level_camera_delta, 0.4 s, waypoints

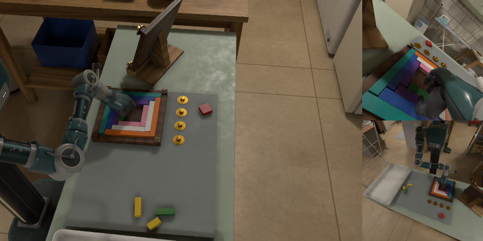R -242 1100 852, 1 100 4, 100 -1 -7, 15, tips 17 26 106, 17 69 108, 7 44 74, -10 40 66, -22 40 59. Base. Camera 1144, 0 81 59, 100 1 0

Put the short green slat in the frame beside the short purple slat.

R548477386499448501503t500498500i500502500m500500500r500499500l501499501 B500500500
